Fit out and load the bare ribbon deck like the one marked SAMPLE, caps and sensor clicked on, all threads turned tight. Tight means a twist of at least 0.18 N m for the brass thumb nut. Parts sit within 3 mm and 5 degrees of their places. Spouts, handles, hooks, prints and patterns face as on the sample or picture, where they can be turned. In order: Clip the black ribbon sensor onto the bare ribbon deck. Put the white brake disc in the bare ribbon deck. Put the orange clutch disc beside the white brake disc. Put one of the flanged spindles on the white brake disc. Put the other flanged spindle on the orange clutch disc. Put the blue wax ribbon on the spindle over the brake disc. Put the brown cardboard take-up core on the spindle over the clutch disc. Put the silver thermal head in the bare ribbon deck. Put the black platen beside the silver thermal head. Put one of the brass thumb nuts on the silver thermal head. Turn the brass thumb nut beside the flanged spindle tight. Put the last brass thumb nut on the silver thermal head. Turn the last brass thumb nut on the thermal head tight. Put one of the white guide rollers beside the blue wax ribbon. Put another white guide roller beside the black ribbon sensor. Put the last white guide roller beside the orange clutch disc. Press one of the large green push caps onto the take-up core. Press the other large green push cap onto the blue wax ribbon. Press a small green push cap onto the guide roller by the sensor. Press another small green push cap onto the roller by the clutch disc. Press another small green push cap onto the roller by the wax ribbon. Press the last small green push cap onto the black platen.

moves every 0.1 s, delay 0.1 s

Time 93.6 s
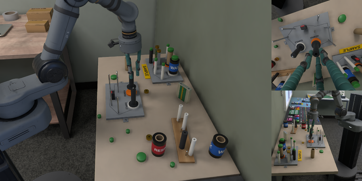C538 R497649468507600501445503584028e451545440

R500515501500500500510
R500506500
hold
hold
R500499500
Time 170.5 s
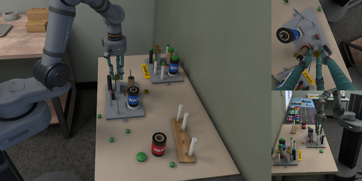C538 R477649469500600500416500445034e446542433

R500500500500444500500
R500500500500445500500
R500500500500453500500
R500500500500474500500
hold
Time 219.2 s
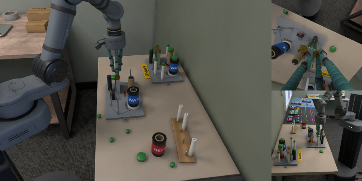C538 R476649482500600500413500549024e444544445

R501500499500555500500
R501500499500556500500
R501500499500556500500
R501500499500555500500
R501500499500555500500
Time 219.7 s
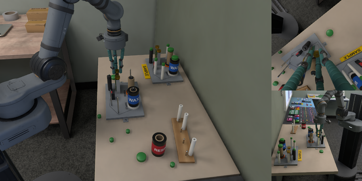C538 R476649482500600500497500600024e441543447

R501500499500555500500
R501500499500555500500
R501500499500556500500
R501500499500556500500
R501499499500555500500
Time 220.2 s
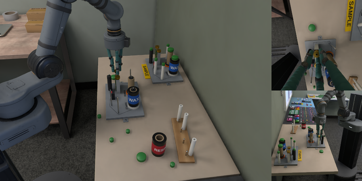C538 R476649482500600500584500554024e439544450

R501499499500555500500
R501499499500555500500
R501499499500555500500
R501499499500554500500
R501499499500537500500
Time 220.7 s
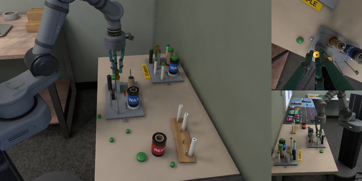C538 R476649482499600500591501458024e437545452

R501499499500516499500
hold
hold
R501499499500499500510
R501499499500499500509
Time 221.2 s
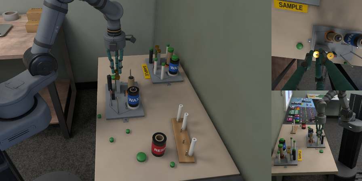C538 R476649482499600500584501445025e436545452

hold
hold
R499501501500498500500
R500500501500481500500
R500500500500460500500
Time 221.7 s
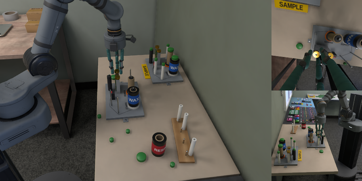C538 R476649482499600500589500455033e437545452

R500500500500448500500
R500500500500445500500
R500500500500444500500
R500500500500444500500
R500500500500445500500
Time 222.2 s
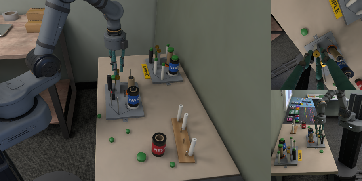C538 R476649482500600500580500559033e439544450

R500500500500445500500
R500500500500445500500
R500500500500445501500
R500500500500445501500
R500500500500445500500
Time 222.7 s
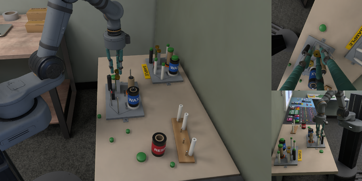C538 R476649482500600500502500600033e441544448

R500500500500444500500
R500500500500444500500
R500500500500445500500
R500500500500445500500
R500500500500445501500
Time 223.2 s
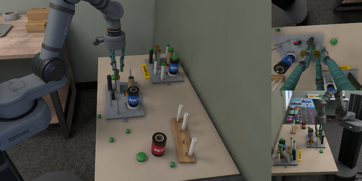C538 R476649482500600500410500544033e443543445

R500500500500445501500
R500500500500445500500
R500500500500444500500
R500500500500444500500
R500500500500445500500
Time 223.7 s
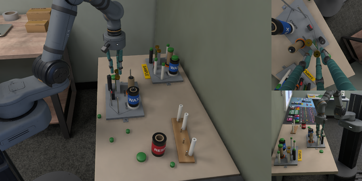C538 R476649482500600500411500455033e445544443

R500500500500445500500
R499500500500445500500
R500500500500445500500
R500500500500446500500
R500500500500463500500
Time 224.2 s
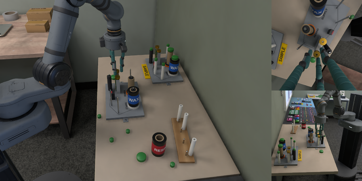C538 R476649482499600500491500400033e447545441

R500500500500485500500
hold
R500500500500500500500
hold
R500500500500500500480
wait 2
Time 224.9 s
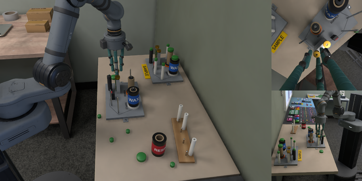C538 R476649482499600500505500400032e447545441

hold
hold
hold
R500500500500502500500
R500500500500519500500
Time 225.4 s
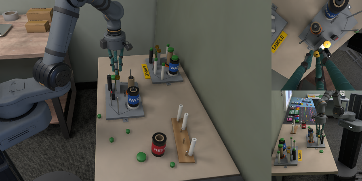C538 R476649482499600500505500400025e447545441

R500500500500540500500
R500500500500552500500
R500500500500555500500
R500500500500555500500
R500500500500555500500
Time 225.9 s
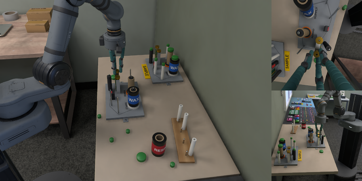C538 R476649482500600500432500427024e446544443

R501500500500556500500
R501500500500556500500
R501500500500555500500
R501500500500555500500
R501500500500556500500
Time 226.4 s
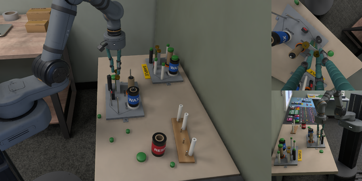C538 R476649482500600500402500520024e444544445

R501500500501556500500
R501500500501555500500
R501500499500555500500
R501500500500555500500
R501500500500555500500
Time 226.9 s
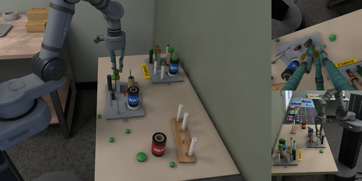C538 R476649482499600500466500594024e442544447

R501499499500556500500
R501499499500556500500
R501499499500555500500
R501499499500555500500
R501499499500556500500
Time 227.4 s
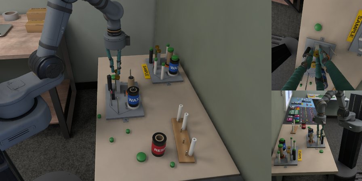C538 R476649482499600500563500578024e440544449

R501499499500556500500
R501499499500555500500
R501499499500555500500
R501499499500556500500
R501499499500554500500
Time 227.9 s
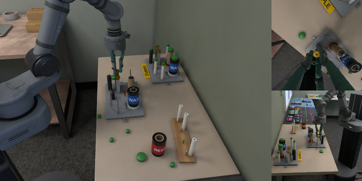C538 R476649482499600500597501476024e437544452

R501499499500537500500
R501499499500515500500
R501499499500503500500
hold
R500500500
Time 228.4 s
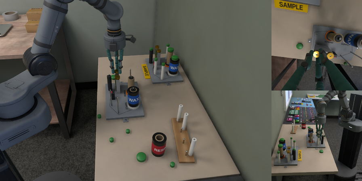C538 R476650482499600500584501445024e436545452

hold
hold
hold
R500500500500500500510
R500500500500500500509
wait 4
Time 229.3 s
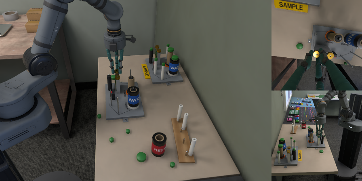C538 R476650482500600500584500445033e436545452

hold
R500500500500485500500
R501499499500463500500
R501499499500449500500
R500500499500446500500
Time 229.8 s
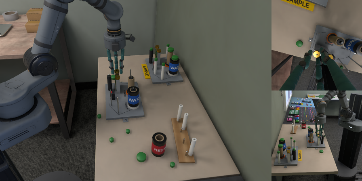C538 R476649482500600500597500478033e437544451

R500500500500445500500
R500500500500445500500
R500500500500445500500
R500500500500445500500
R500500500500444500500
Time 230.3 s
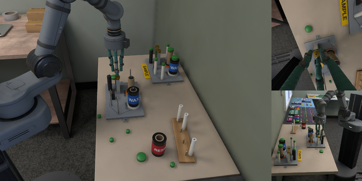C538 R476649482500600500570500571033e439544449

R500500500500444500500
R500500500500445500500
R500500500500445501500
R500500500500445501500
R500500500500445500500
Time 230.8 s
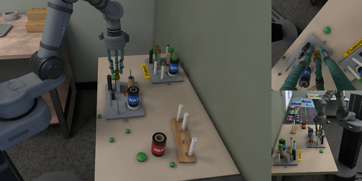C538 R476649482500600500475500597033e442543447

R500500500500445500500
R500500500500445500500
R500500500500445500500
R500500500500445500500
R500500501500445500500
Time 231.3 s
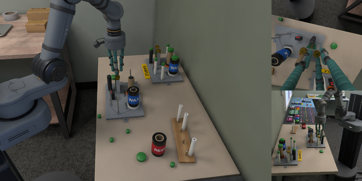C538 R476649482500600500405500530033e444544444

R500500500500445500500
R500500500500445500500
R500500500500445500500
R500500500500445500500
R500500500499444500500
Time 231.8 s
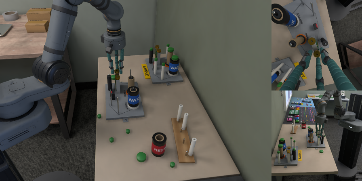C538 R476649482500600501425500434033e446544442

R500500500499444500500
R500500500500445500500
R500500500500459500500
R500500500500481500500
hold
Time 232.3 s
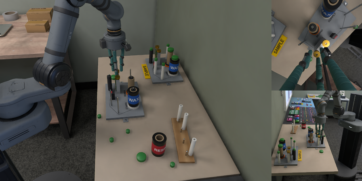C538 R476649482500600500503500400033e447545441

hold
R500500500500500500480
hold
hold
hold
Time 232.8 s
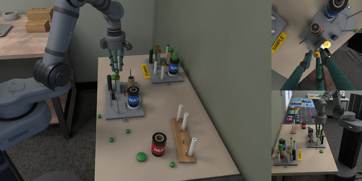C538 R476649482500600500504500400025e447545441

hold
hold
R500500500500501500500
R500500500500515500500
R500500500500536500500
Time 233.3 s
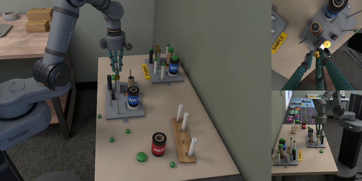C538 R476649482500600500501500400024e447545441

R500500500500550500500
R500500500500555500500
R500500500501556500500
R500500500501555500500
R501500500500555500500
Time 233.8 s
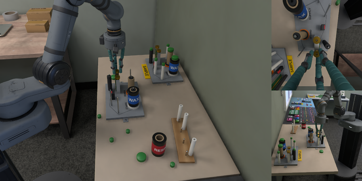C538 R476649482500600500420500440024e445544443

R501500500500555500500
R501500500501555500500
R501500500501556500500
R501500500500556500500
R501500500500555500500
